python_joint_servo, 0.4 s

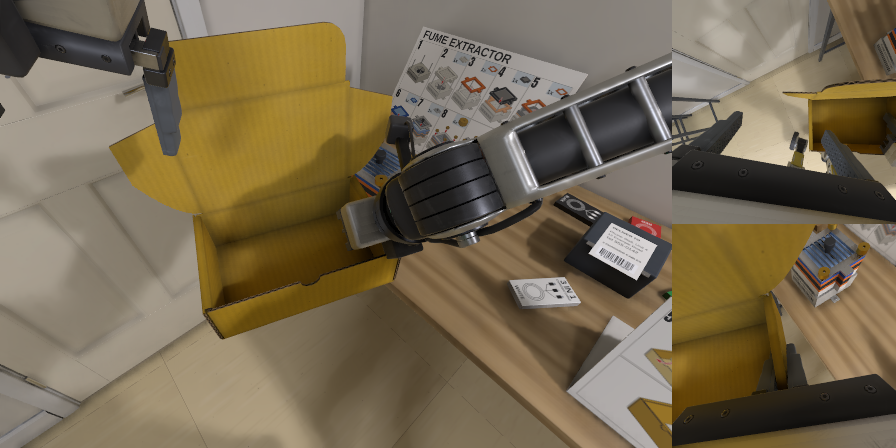R joints 109 31 -118 130 -129 63 -85, 417 -58 204, 56 18 -81, 31 -95 1, 9. L joints 144 39 -108 121 -65 98 -106, 346 179 409, 25 27 -93, 6 -96 -26, 110. Torso joints 459. Base. Head -2 47. Camera 119 -3 532, 68 -3 -73, -4 -100 0
right.servo_j([1.904, 0.536, -2.068, 2.272, -2.253, 1.103, -1.484])
right.gripper.move(0.009)
left.servo_j([2.511, 0.680, -1.882, 2.104, -1.126, 1.706, -1.847])
left.gripper.move(0.110)
torso.move(0.459)
base.move(0.000, 0.000, 0.000)
head.move(-0.040, 0.820)

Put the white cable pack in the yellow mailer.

right.servo_j([1.905, 0.543, -2.068, 2.274, -2.254, 1.100, -1.486])
right.gripper.move(0.007)
left.servo_j([2.509, 0.676, -1.882, 2.100, -1.127, 1.705, -1.847])
base.move(0.004, 0.000, -0.125)
